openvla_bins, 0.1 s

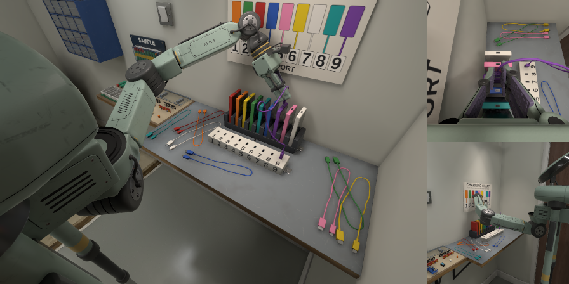R 242 -163 669, 54 81 21, -59 55 -59, 12. Base. Camera 534, -4 -75 -66

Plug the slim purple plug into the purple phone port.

129 129 129 128 128 128 14 128 128 128
